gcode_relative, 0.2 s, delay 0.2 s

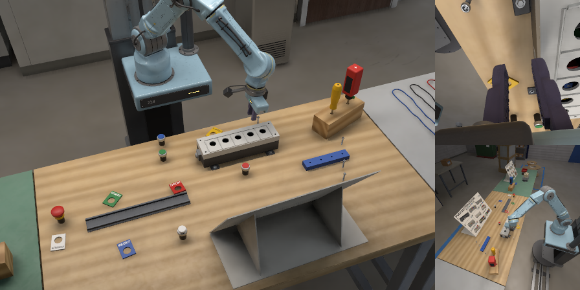R 527 241 93, 1 -12 -99, 100 0 0, 22. Base. Camera 1671 -259 1170, -67 22 -70, 33 94 -2

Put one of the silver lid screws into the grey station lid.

G91 G1 X-10.8 Y10.3 Z-14.8 A-1.0 B-0.1 C-0.1 S22.1
